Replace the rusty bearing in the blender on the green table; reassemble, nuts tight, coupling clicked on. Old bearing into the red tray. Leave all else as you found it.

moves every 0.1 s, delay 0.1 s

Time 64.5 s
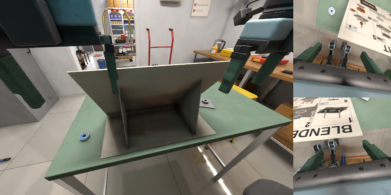C535 R560530304500600500595500533110e622489260 L472525285499600500594500533110e410498248 E480535

hold
R500498500 L500498500
R500494499e500493498 L500494499e501502505
R500488499e500486496 L501488499e502502508
R500484500e499481496 L500484499e503496506
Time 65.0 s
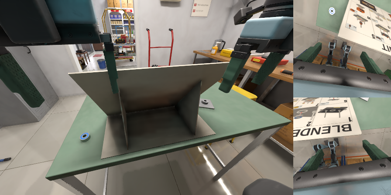C535 R560529304500600500595500533110e622490260 L472525285499600500595500533110e410500249 E480535

R500480500e499479496 L500481499e504492504
R500476499e498476495 L500476500e505488503
R500475499501500500500e498476495 L500475500e505483501
R500478500e499477496 L500478500e503481498
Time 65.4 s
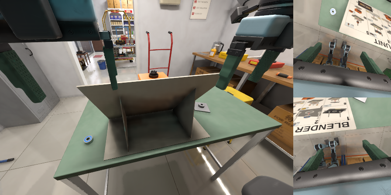C535 R559528306500600501595500533110e620489260 L471524288500600500594500533110e411506254 E480535

R500480500e499478497 L500481500501500501500e502480497
R500480501e498478498 L500480500e502480497
R500480500e498479498 L500479500500500500500e502479496
R500479500e498479497 L500479500e502479496
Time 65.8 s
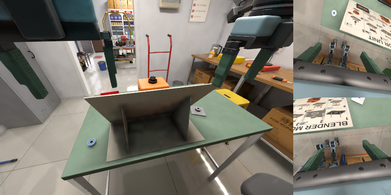C535 R558528309500600501595499533110e618489261 L470524290499600501594501533110e412506255 E480535

R500480500e499480498 L500481500e502481497
R500480500e499479498 L500480500e502480497
R500479500e499478497 L500479501e502479497
R500479500e498478498 L500479500e502479497
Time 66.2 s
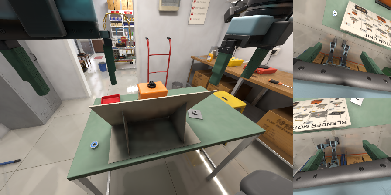C535 R557528311500600501595499533110e617489263 L469524292499600501594501533110e412506256 E480535

R500479500e499479498 L500479500e502479497
R500479500e499479498 L500479500e502479497
R500480500e499478498 L500480500e501479497
R500479500e499477497 L500479500e502478496
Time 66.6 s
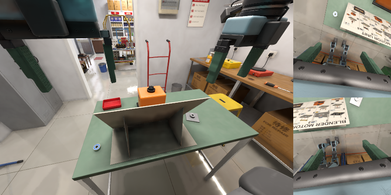C535 R556528313500600501595500533110e615488264 L469524295499600501594501533110e412506257 E480535

R500479500e498477497 L500479500e502479496
R500480500e499478498 L500481500e502481497
R500481501e499478499 L500481500e501481497
R500483501e499477499 L500483501e501481497
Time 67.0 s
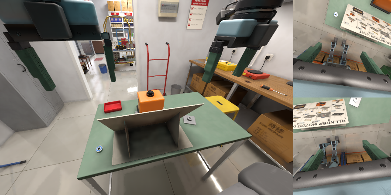C535 R555529316500600501595500533110e614488266 L468525298499600501594501533110e412507259 E480535

R500489501e500480499 L499489501e500484497
R500495501499500500500e499488501 L499495501e499492498
R499499501e499497502 L499499501499500500500
L500500501
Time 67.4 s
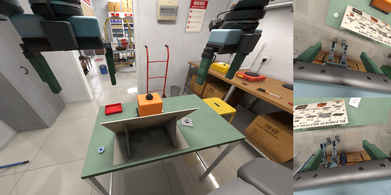C535 R554533320500600500595500533110e612488269 L466529301499600500594501533110e411509261 E480535

hold
hold
hold
E503500
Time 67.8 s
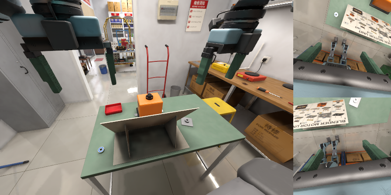C535 R554533320500600500595500533110e612488269 L466528301499600500594501533110e411508261 E480535

E520503
E548507
E581512
E611517
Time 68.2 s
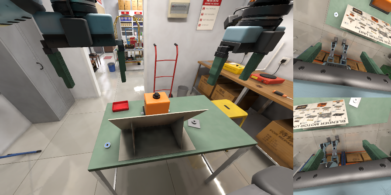C536 R564532313500600500598500521110e616488256 L475528305499600500598501522110e416508271 E487536

E634520
E646522
E646522
E635520
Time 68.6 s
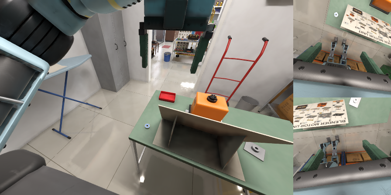C541 R601530266500600500594500465110e613486189 L522526307499600501594501465110e453506311 E520541

E614516
E583512
E548507
hold
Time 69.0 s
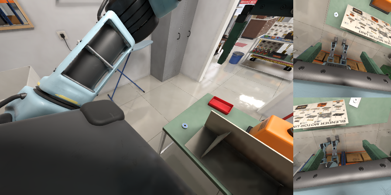C545 R607529214501600500566500424110e581484141 L557524288500600501566501425110e498504325 E548545

hold
hold
hold
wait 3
B500503500
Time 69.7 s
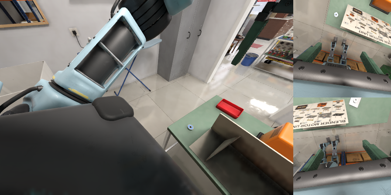C545 R606529211501600500564500423110e579484139 L558524287500600501564501423110e501504325 E550545

B500508500
B500514500
B500519500
B500524500
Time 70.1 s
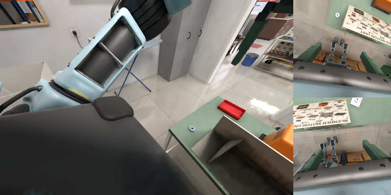C545 R606529211500600500564500423110e580484139 L558524287500600501564501423110e501504324 E550545

B500528500
B500531500
B500533500
B500535500
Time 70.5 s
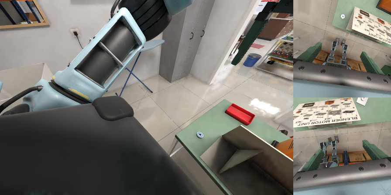C545 R606529211500600500564500423110e580484138 L558524287500600501564501423110e502504323 E550545

R500500500 B500536500
B500536500
B500535500
B500533500
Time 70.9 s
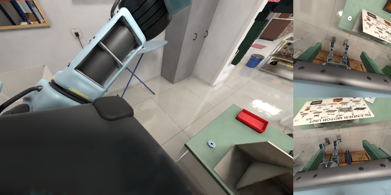C545 R606529211501600500564500423110e580484138 L558524287500600501564501423110e502504323 E550545

B500530500
B500527500
B500523500
B500519500
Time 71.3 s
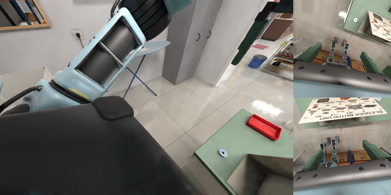C545 R606529211501600500564500423110e579484139 L558524287500600501564501423110e501504325 E550545

B500513500
B500508500
hold
B500501499
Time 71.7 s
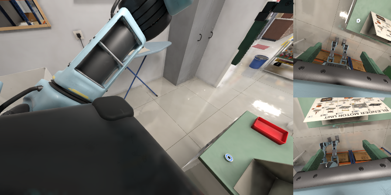C545 R606529211501600500564500423110e579484139 L558524287500600501564501423110e501504324 E550545

B500502497
B500505494
B500507492
B500509490
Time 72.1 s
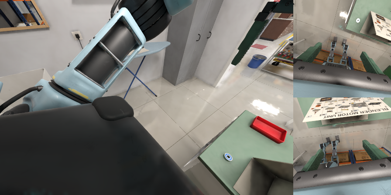C545 R606529211500600500564500423110e579484139 L558524287500600501564501423110e501504325 E550545

B500510488
B500512486
B500514484
B500515482
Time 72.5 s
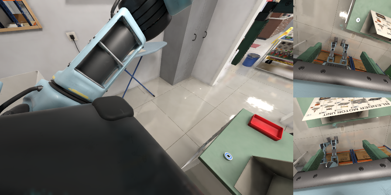C545 R606529211500600500564500423110e580484139 L558524287500600501564501423110e500504324 E550545

B501516480
B501518478
B500520475
B500522474
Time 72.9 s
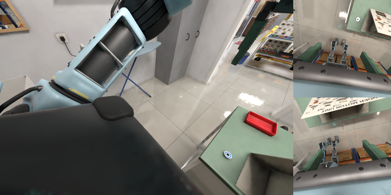C545 R606529211500600500564500423110e580484139 L558524287500600501564501423110e500504324 E550545

B501523472
B501524471
B501526469
B501527467
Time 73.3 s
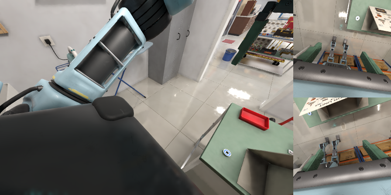C545 R606529211500600500564500423110e579484139 L558524287500600501564501423110e501504325 E550545

B501528465
B501530464
B501531462
B501532461
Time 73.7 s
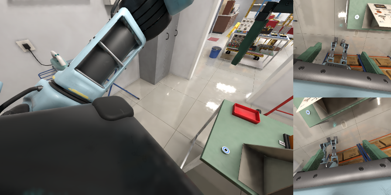C545 R606529211500600500564500423110e581484139 L558524287500600501564501423110e500504324 E550545

B501533460
B501534459
B501535457
B501536457
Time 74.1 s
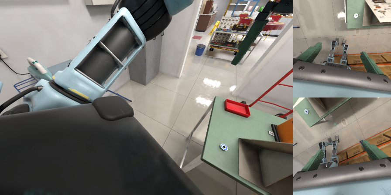C545 R606529211501600500564500423110e582484139 L558524287500600501564501423110e500504324 E550545

B502537456
B502537455
B502538453
B502538453
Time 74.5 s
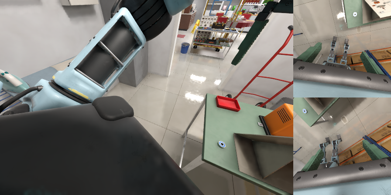C545 R606529211501600500564500423110e582484139 L558524287500600501564501423110e500504323 E550545

B502539452
B501540452
B501540452
B502540452
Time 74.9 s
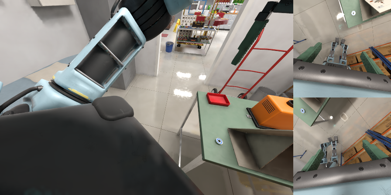C545 R606529211500600500564500423110e582484139 L558524287500600501564501423110e500504323 E550545

B502540451
B502541450
B502540451
B502540451
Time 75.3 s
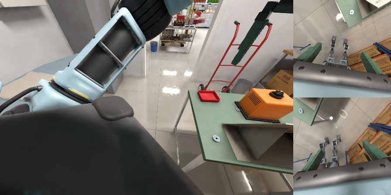C545 R606529211500600500564500423110e582484139 L558524287500600501564501423110e500504323 E550545

B502540452
B501540451
B501539452
B502539452
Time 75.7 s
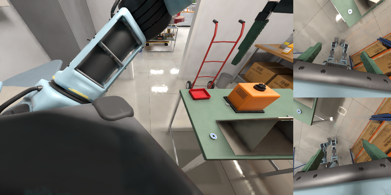C545 R606529211501600500564500423110e582484139 L558524287500600501564501423110e500504323 E550545

B502539453
B502538454
B501538455
B501537455
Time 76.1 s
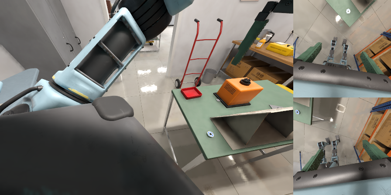C545 R606529211501600500564500423110e582484139 L558524287500600501564501423110e500504323 E550545

B501536456
B502535457
B502534459
B501533460
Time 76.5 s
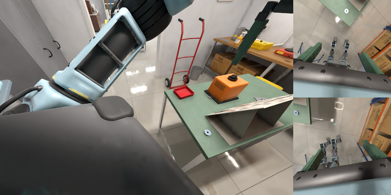C545 R606529211501600500564500423110e582484139 L558524287500600501564501423110e500504324 E550545

B501533460
B501532462
B501530464
B501528465
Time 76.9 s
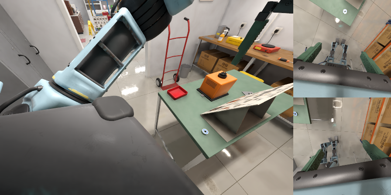C545 R606529211501600500564500423110e581484139 L558524287500600501564501423110e501504324 E550545

B501527466
B501526468
B500525470
B500524472
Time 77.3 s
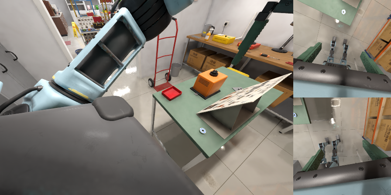C545 R606529211501600500564500423110e581484139 L558524287500600501564501423110e500504324 E550545

B501522474
B501520475
B500519477
B500517479
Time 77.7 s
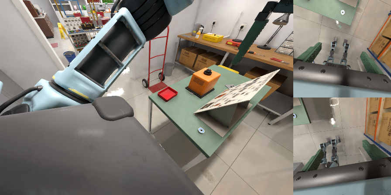C545 R606529211501600500564500423110e580484139 L558524287500600501564501423110e500504324 E550545

B500515481
B500514483
B500512486
B501510488
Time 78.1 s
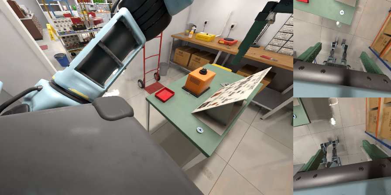C545 R606529211501600500564500423110e580484139 L558524287500600501564501423110e501504324 E550545

B500509489
B500507491
B500505494
B500503497
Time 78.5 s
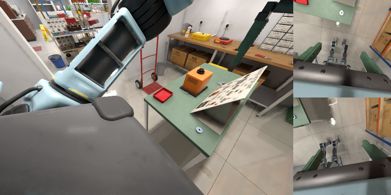C545 R606529211501600500564500423110e580484139 L558524287500600501564501423110e501504324 E550545

hold
B500502499
B500504499
B500507500
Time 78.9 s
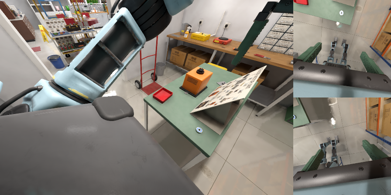C545 R606529211500600500564500423110e579484139 L558524287500600501564501423110e501504325 E550545

B500511500
B500514500
B500517500
B500520500
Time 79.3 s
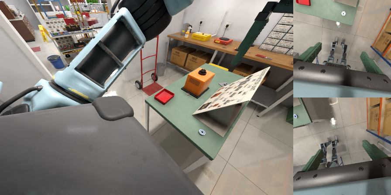C545 R606529211500600500564500423110e580484138 L558524287500600501564501423110e501504324 E550545

B500523500
B500526500
B500528500
B500530500
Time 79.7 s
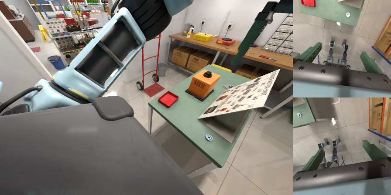C545 R606529211500600500564500423110e580484138 L558524287500600501564501423110e502504324 E550545

B500532500
B500533500
B500535500
B500536500
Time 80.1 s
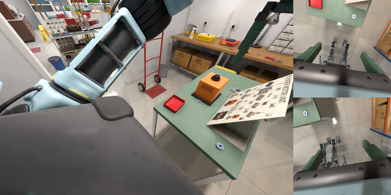C545 R606529211501600500564500423110e580484138 L558524287500600501564501423110e502504323 E550545

B500537500
B500538500
B500539500
B500539500
